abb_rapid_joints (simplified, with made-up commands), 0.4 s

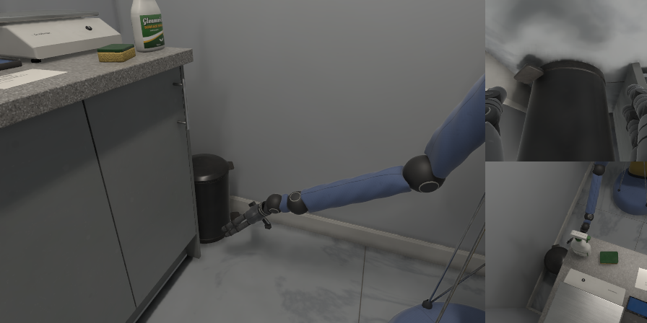R joints 10 18 -15 62 10 -31 -57, 840 -453 148, 66 -26 -71, 36 93 0, 152, tips 0 -92 177, 15 91 178, -15 91 178. Torso joints 475. Camera 463 592 1060, 29 -83 -48, -94 -33 0
MoveAbsJ [9.6,17.8,-15.3,62.0,9.5,-30.5,-56.9], v10, fine, tool0;
g_MoveTo 152.3;
Set_thumb [0.0,-91.9,176.8];
Set_index [15.2,90.8,178.3];
Set_middle [-15.2,90.9,178.1];
Set_torso [475.3];

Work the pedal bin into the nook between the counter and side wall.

Stop;
